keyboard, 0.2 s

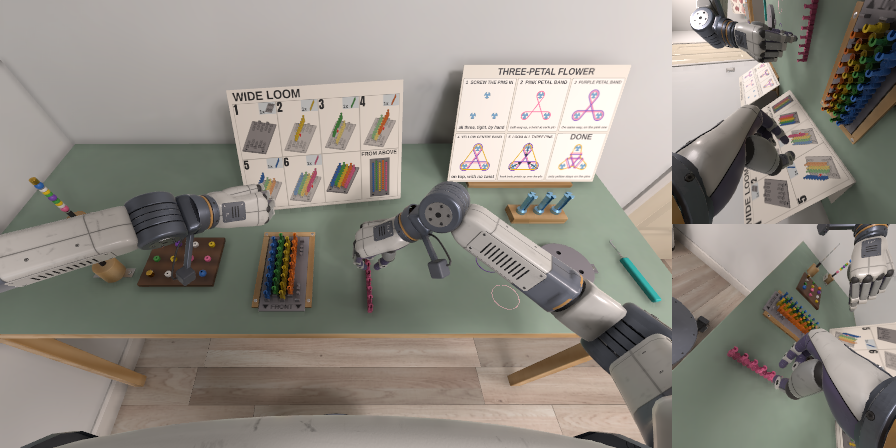R 75 574 323, 0 100 7, -100 0 2, 5, tips 15 33 124, 16 61 125, 6 44 74, -10 40 66, -22 39 60. L -164 490 421, 1 62 79, -100 0 1, 5, tips 15 -33 124, 15 -61 125, 7 -44 75, -10 -40 65, -21 -39 60. Base. Head 0 53. Camera 633, 0 80 61, 100 0 0

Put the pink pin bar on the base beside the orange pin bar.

R> f8
